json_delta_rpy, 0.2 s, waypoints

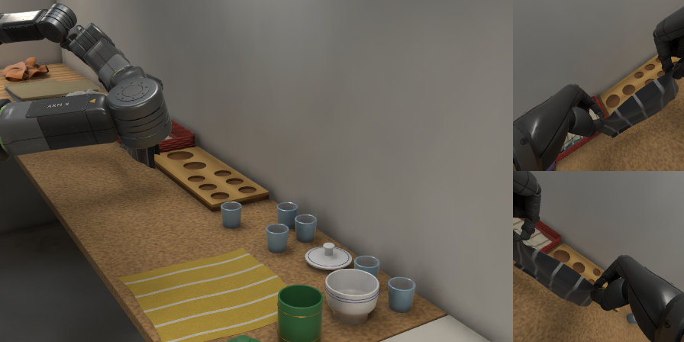R 497 -189 187, 13 8 -99, 97 -20 12, 0, tips 15 34 124, 17 47 124, 6 45 63, -10 43 56, -22 42 51. L 543 -20 199, 6 -14 -99, -92 37 -11, 0, tips 12 -39 124, 18 -51 124, 6 -45 63, -10 -43 56, -22 -42 51. Base. Camera -380 -1375 602, 68 65 -35, 69 -72 0

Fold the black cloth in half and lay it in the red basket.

{"right": {"position": {"x": 16.8, "y": 35.7, "z": 2.8}, "rotation": {"roll": -0.1, "pitch": -1.1, "yaw": 0.0}, "thumb": {"thumb_x": 2.0, "thumb_y": 15.2, "thumb_z": -5.0}, "index": {"index_x": 2.9, "index_y": -15.7, "index_z": -7.3}, "middle": {"middle_x": 0.0, "middle_y": -0.3, "middle_z": 0.1}, "ring": {"ring_x": -0.2, "ring_y": -0.5, "ring_z": 0.3}, "little": {"little_x": 0.5, "little_y": -0.4, "little_z": 0.5}}, "left": {"position": {"x": 16.6, "y": 35.6, "z": 2.8}, "rotation": {"roll": -0.5, "pitch": -0.4, "yaw": 0.0}, "thumb": {"thumb_x": 4.6, "thumb_y": -16.3, "thumb_z": -6.1}, "index": {"index_x": 1.9, "index_y": 14.1, "index_z": -6.6}, "middle": {"middle_x": 0.0, "middle_y": 0.3, "middle_z": 0.7}, "ring": {"ring_x": -0.3, "ring_y": 0.5, "ring_z": 0.3}, "little": {"little_x": 0.4, "little_y": 0.1, "little_z": 0.2}}}
